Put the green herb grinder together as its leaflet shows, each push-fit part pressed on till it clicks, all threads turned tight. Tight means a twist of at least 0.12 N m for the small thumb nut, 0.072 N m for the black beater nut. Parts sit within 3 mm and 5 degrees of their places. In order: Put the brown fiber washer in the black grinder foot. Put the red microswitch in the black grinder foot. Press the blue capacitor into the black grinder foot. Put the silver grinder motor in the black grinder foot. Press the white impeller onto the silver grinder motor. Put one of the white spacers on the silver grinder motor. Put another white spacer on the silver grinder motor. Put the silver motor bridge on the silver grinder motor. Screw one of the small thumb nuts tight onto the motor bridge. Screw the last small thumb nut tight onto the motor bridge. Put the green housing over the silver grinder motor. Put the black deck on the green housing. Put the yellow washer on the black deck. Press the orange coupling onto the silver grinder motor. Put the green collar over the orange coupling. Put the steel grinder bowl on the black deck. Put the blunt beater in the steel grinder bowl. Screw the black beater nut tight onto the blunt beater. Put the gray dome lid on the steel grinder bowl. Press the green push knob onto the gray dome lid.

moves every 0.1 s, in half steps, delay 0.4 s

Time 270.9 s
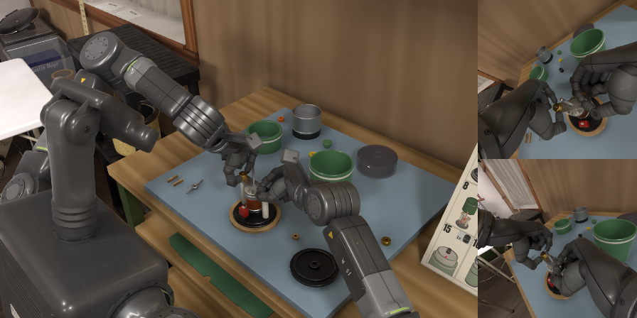C536 R498658444423557530536499593000t520540605i519553605m507543571r490541563l478540557e544659335 L490657454500600499448499414011t518472606i518434608m506457574r490460566l478461560e423603491

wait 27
Lt500499500
L498496500t500495498i501504498r500500499l500499499
Lt500498500i500502500r500499500
Lt500495498i500505498m500500499r500500499
Lt500501501i500500501m500500501r500500501l501500500
Lt500499499i500503499m500500499r500500499
Lt500496498i501505498m500500497r500500497l500500497
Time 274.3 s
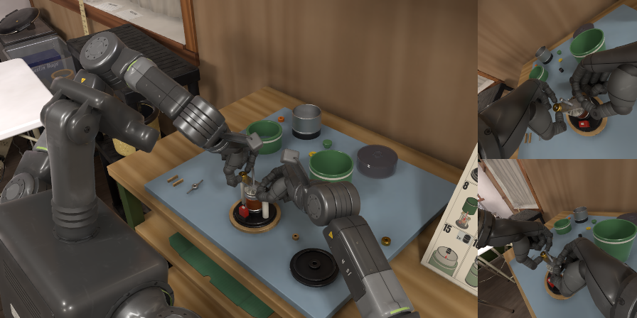C536 R498658444423557530536499593000t520540605i519553605m507543571r490541563l478540557e544659335 L490657454500600499448499414008t518469606i518436607m506457574r490460566l478461559e423603491

Lt500496498l500500497
Lt500497499i500504499m500500497r500500497
Lt500498500i500503500m500500497r500500497l501499498
Lt501497498i501502498m500500502r500500502l500500501
Lt500502499i500496499m500500504r500500504l500500503
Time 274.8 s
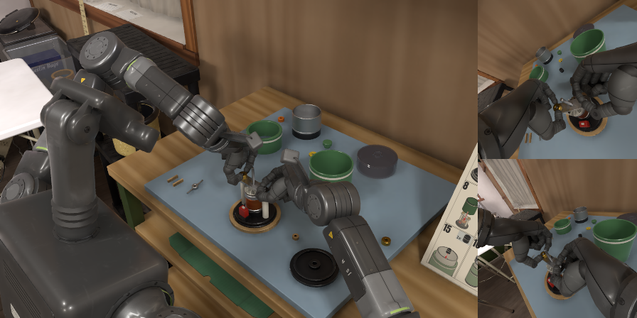C536 R498658444423557530536499593000t520540605i519553605m507543571r490541563l478540557e544659335 L490657454500600499448499414005t518467605i518439607m506457571r490460564l479460557e423603491

Lt500503499i500495499m500499505r500500505l500501504
Lt500503500m500499504
Lt501501501r500500502l500500502
Lt502500500m500500502r500500502
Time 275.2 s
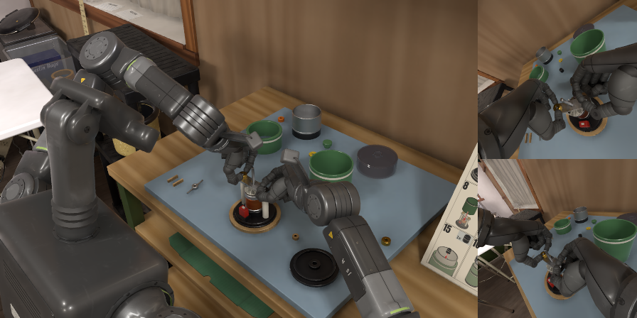C536 R498658444423557530536499593000t520540605i519553605m507543571r490541563l478540557e544659335 L490657454500600499448499414005t518467605i518439607m506457569r490460562l479460556e423603491

Li499501501m500500502l500500502
Lt500497499i500504500r500500502
Lt500493498i501509498
Lt500491498i502511497
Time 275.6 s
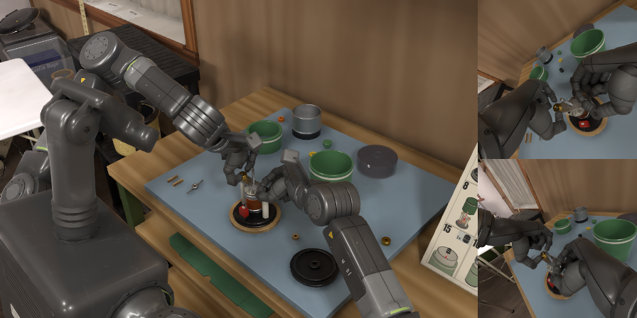C536 R498658444423557530536499593000t520540605i519553605m507543571r490541563l478540557e544659335 L490657454500600499448499414010t519470605i518434606m506456576r490460567l478461560e423603491

Lt498492498m500499501
hold
Lt497492497i502508496r500500501l500500501
Lt497492497i503508496
L498502502t496492496
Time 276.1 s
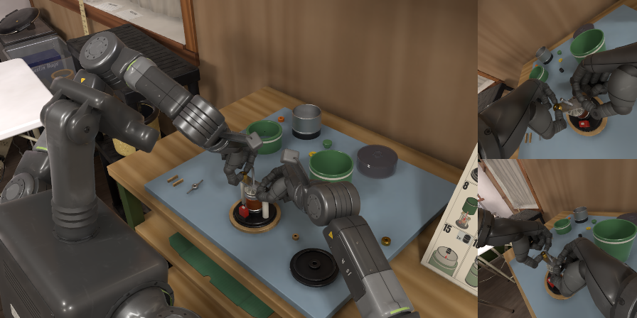C536 R498658444423557530536499593000t520540605i519553605m507543571r490541563l478540557e544659335 L490657454500600499448499414006t519468605i518438607m507456577r490460569l478461562e423603491

Lt495491496i503509496
Li502510496m500500501
Lt495490497i501510496
Li500509496
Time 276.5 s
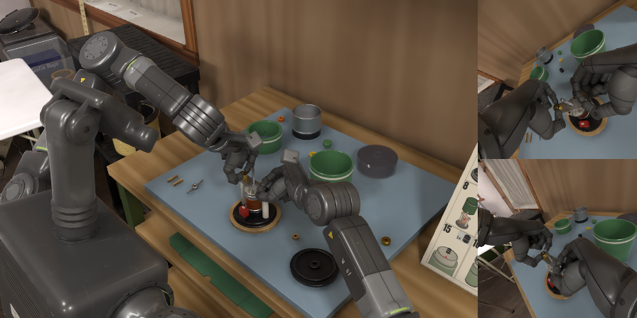C536 R498658444423557530536499593000t520540605i519553605m507543571r490541563l478540557e544659335 L490657454500600499448499414005t518466606i520438608m507455578r490460570l478461563e423602491

Lt497493498i499507497
Lt495498498i501501498
Lt493502499i504496500
Lt494503500i504495500
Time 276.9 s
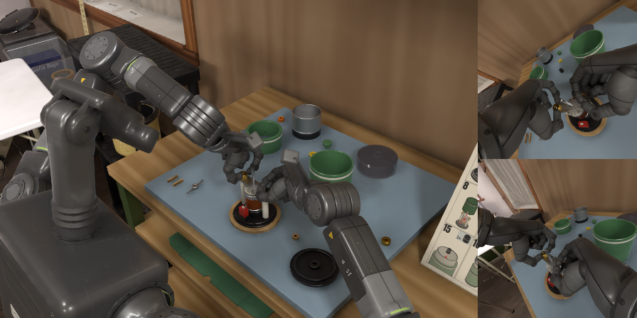C536 R498657444423557530536498593000t520540605i519554606m507543571r490541563l478540557e545659335 L490657454500600499448499414003t514466606i525441608m507455579r490460570l478461563e423602491

Lt500504500i500494500
Lt506504500i494495500
Lt510503500i490496500
Lt501500500i499500500
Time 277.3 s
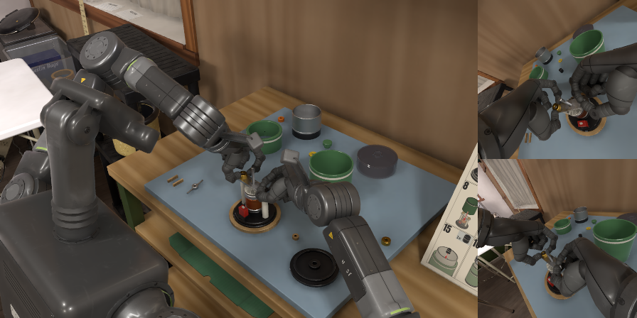C536 R498657444423557530536499593000t519540605i519554606m507543571r490541563l478540557e545659335 L490657454500600500448499414002t508465605i529441607m507455579r490460570l478461563e423603491

Lt499501501i500500501m500500499r500500499
Lt503503501i496499501m500501496r500500497l500500498
Li493499501r500500496l501500497
Lt504503501m500501497
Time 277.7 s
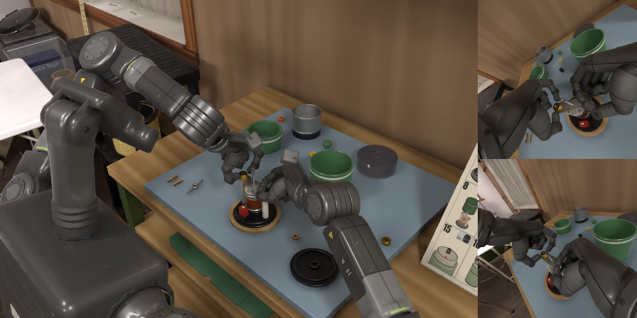C536 R498657444423557530536499593000t519540605i519554606m507543571r490541563l478540557e544659335 L490657455500600499448499414010t514469605i522434607m507455579r490460570l478461563e423603491

Rt498501500i500501502m500500499r500500499
Rl500500499
Rm500501498r500501498
hold
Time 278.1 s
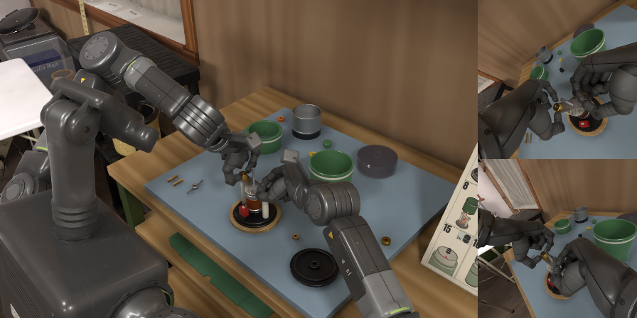C536 R498657444423557530536499593000t519540605i519554606m507543571r490541563l478540557e544659335 L490657455500600499448499414012t516471606i518434608m507456575r490460567l479461560e423603491

Rt498500501
Ri499502502m500500501r500500501l501500500
Rt498499501l501500501
hold
Rm500500501r500499501
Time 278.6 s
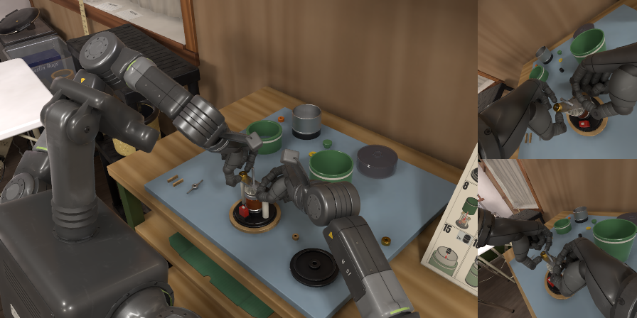C536 R498658444423557530536499593000t520540605i520554606m507544569r490541562l479540556e544659335 L490657455500600499448499414013t517473606i517434608m507456574r490460566l479461560e423603491

Rl500500501
Rm500500502r500500501
Rr500500501
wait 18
Lt501495500i501505500
hold
Lt500496500i500505500
Lt500498500i500503500
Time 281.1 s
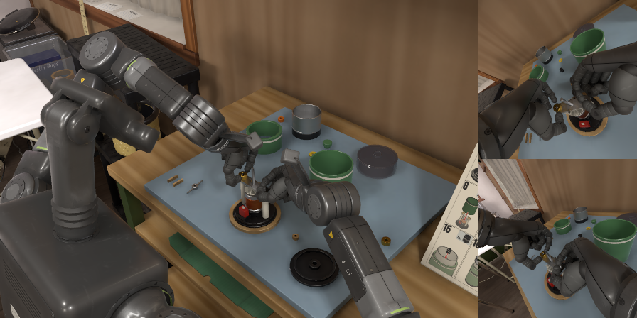C536 R498657444423557530536499593000t520540605i520554606m507544571r490541564l479540558e544659335 L490657455500600499448499414013t517473606i517434608m507456574r490460566l479461560e423603491

Lt500495497i501508496m500500499r500500499l500500499
Lt501487492i503515490m500500497r500500497l500500497
Lt502480488i504520486m500500497
Lm500500497r500500497l501500497
L498498500500510500500i504520487m500500497r500500497
L500498500500530498500t502480488i504521486m500500497r500500497l501500498
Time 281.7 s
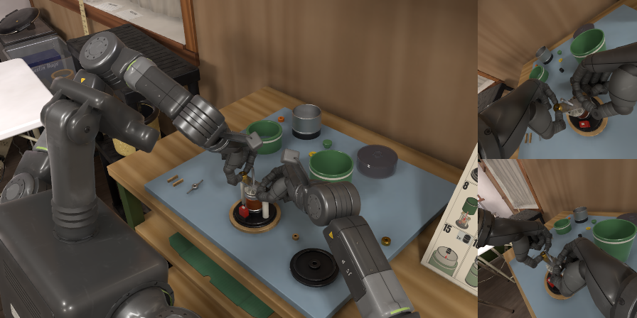C536 R498658444423557530536499593000t520540605i520554606m507544572r490541564l479540558e545659335 L490657455500600499448499414005t518468606i518440608m507456573r490460565l479461559e423603491

L500498500500538498500t502479487i504522485m500500497r500500497l500500498
L500498500500532500500m500500497r500500497l500500498
L500498498500520500500m500500497l500500498
L500498498500516500500
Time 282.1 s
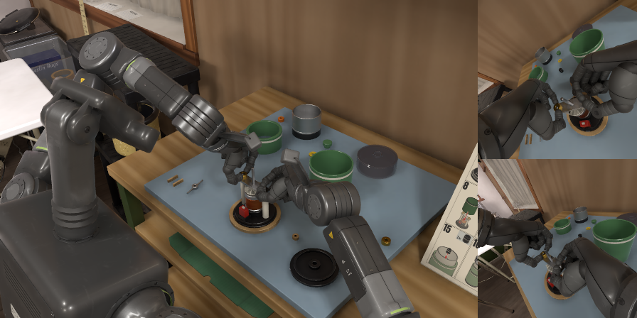C536 R498657444423557530536499593000t520540605i520554606m507544572r490541564l479540558e545659335 L490657455500600500442499419005t519467606i518439608m507456569r490460561l479461555e421604493

L500500498500518500500m500500497r499499498l500499498e486502507
L500500498500518500500
L500500498500516500500
L500500498500516500500t498479487m500499499r500498499l500499499
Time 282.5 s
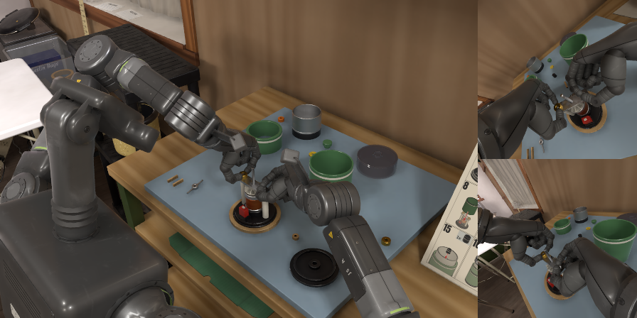C536 R498657444423557530536499593000t520540605i520554606m507544572r490541564l479540558e544659335 L490657455500600500429500429004t521467606i518439608m507456566r491461559l479461553e418606495

L500498498500518500500
L500498496500518500500
L500500496500518500500
L500500496498516500500
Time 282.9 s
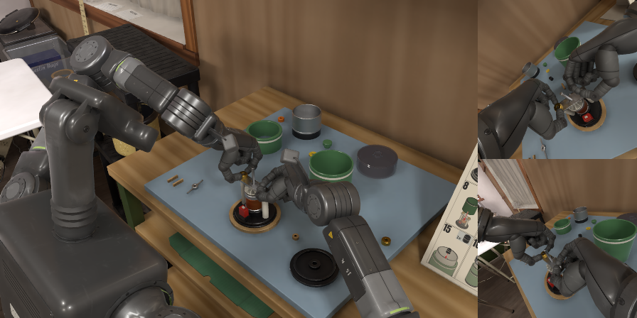C536 R498658444423557530536499593000t520540605i520553606m507544572r490541564l479540558e544659334 L490657455500600500421500439004t522467606i518440608m507456563r490459557l478459551e415607497

L500500496498524500500
L500500496500536500500
L500500496500546500500
L500500496500550500500
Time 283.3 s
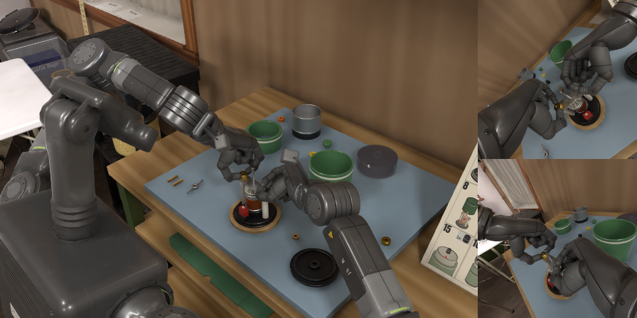C536 R498658444423557530536499593000t520540605i520553606m507544572r490541564l479540558e544659334 L490657455500600500415500448005t521467606i518439608m507455563r490458556l478459551e413609499

L500500496500552500500
L500500496500552500500e477526515
L500500496500540500500t497480487i505523483r500499500l500499500
L500500496498522500500
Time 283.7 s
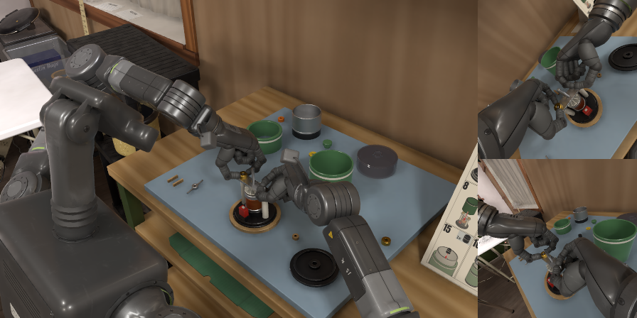C536 R498658444423557530536499593000t520539605i520553606m507544572r490541564l479540558e544659334 L490657455500600500404500471004t521467606i518439608m507455563r490458556l478459551e409613502

hold
hold
hold
hold
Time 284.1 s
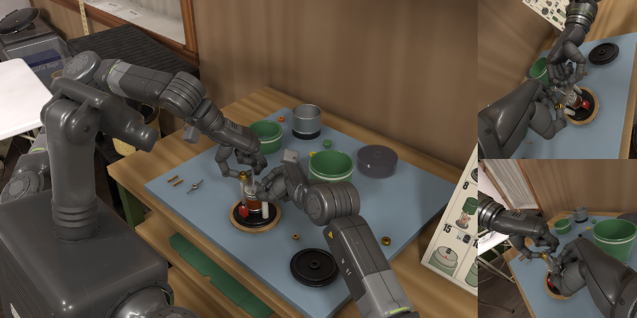C536 R498658444423557530536499593000t520539605i520553606m507544572r490541564l479540558e544659334 L490657455500600500400500501004t521467606i518440608m507455563r490457556l478458551e405619505

hold
L500498498500500500500
hold
hold
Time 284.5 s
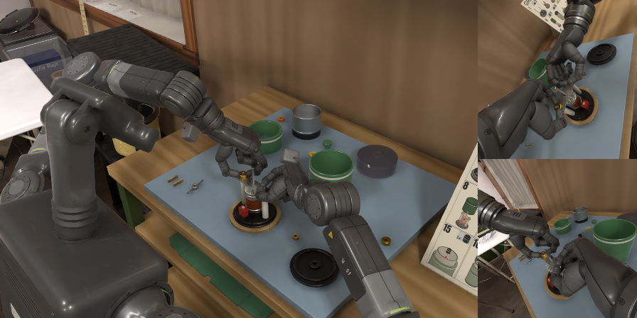C536 R498658444423557530536499593000t520539605i520553606m507544572r490541564l479540558e544659334 L490657455500600499400500502005t521467606i518440608m507455563r490457556l478458551e405619505

hold
hold
hold
hold
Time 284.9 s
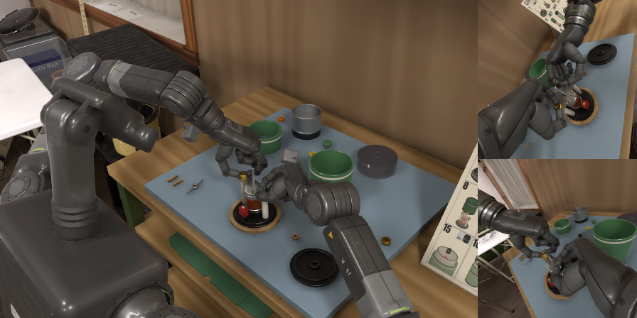C536 R498658444423557530536499593000t520539605i520553606m507544572r490541564l479540558e544659334 L490657455500600499400500501005t520467606i518440609m507455563r490457556l478458551e405619505

hold
hold
Lt497486492i503516490
Lt500497498i501504498
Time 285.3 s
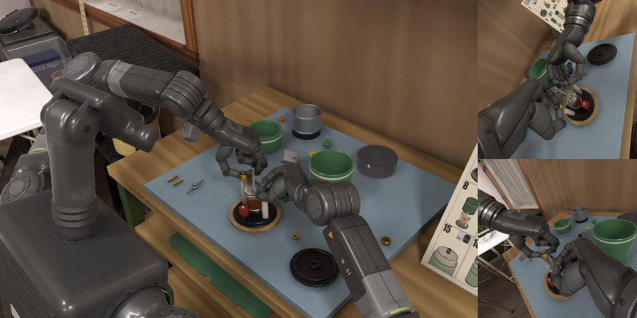C536 R498658444423557530536499593000t520539606i520553606m507544572r490541564l479540558e544659334 L490657455500600499400500501005t520467607i518440609m507455563r490457556l478458551e405619505

Lt500501500i500499500
Lt500502500i499498500
Lt500502500i499498500
Lt500503500i499498500
L500500502t500504500i500497500
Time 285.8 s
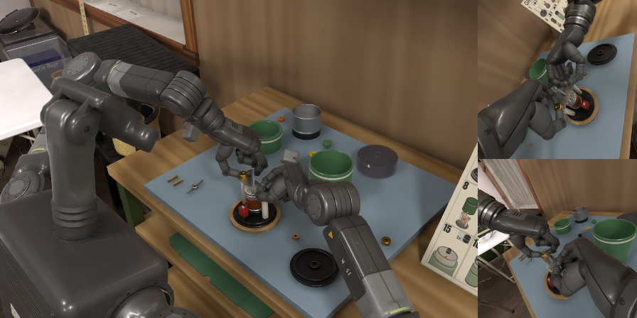C536 R498658444423557530536499593000t520539606i520553606m507544572r490541564l479540558e544659334 L490657455500600499400500501005t520467607i519440609m507455563r490457556l478458551e405619505

Lt499502500i500497499m500501504r500502502l500501501
Lt498501500m500502507r500501504l501502505
L498498500m500501508r500501503l500501503
L498498498500488500500m500500506r500501506l501501505
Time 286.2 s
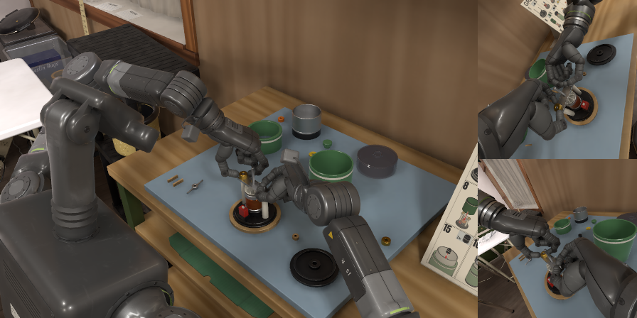C536 R498658444423557530536499593000t520539606i520553606m507544572r490541564l479540558e544659335 L490657455500600499400500502009t520470606i518437609m507455563r490457556l478458551e405619505

L496498496500454500500t499500500m500499504r500501505l501501504
L496500496502422500500m500500503r500500504
L496498496502404500500r500500502l500500502e552436458
L498498496500402500500r500500502l500500501
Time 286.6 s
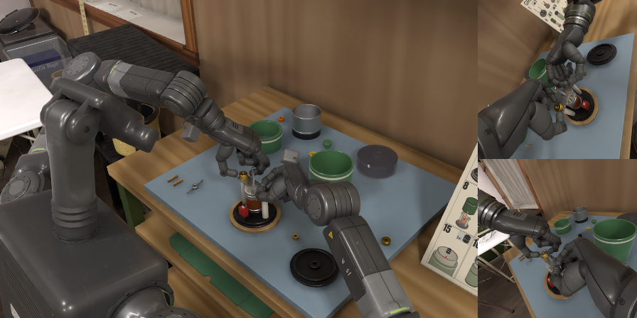C536 R498658444423557530536499593000t520539606i520553606m507544572r490541564l479540558e544659335 L491657455500600499400500501012t518472606i518434608m507457570r490459560l478460555e405619505

L498498498500398500500
L498498498500410500500e565452443
L498498498502446500500
hold
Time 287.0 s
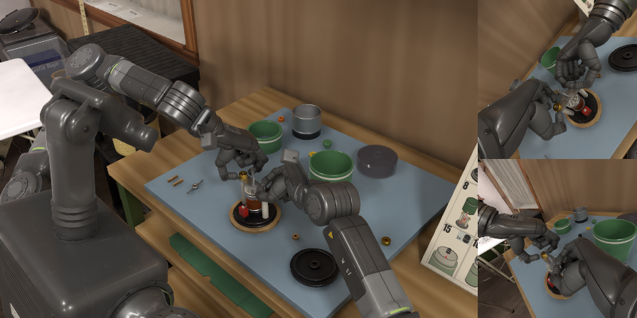C536 R498658444423557530536499593000t520539606i520553606m507544572r490541564l479540558e544659335 L490657455500600500413500450012t517472606i518434608m507457574r490460565l479460559e414608498

hold
hold
hold
L498498500
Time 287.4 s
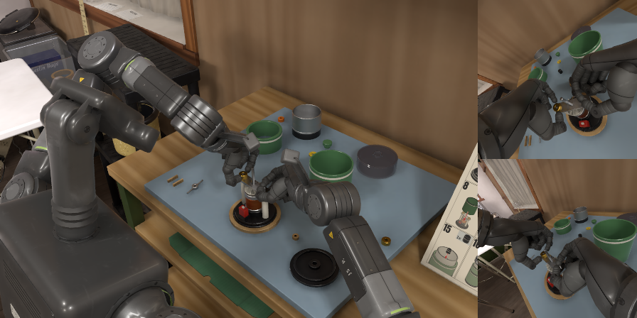C536 R498658444423557530536499593000t520539606i520554606m507544572r490541564l479540558e544659335 L490657454501600500447500415012t517472606i518434608m507457574r490460566l479461559e422602491

hold
hold
hold
hold
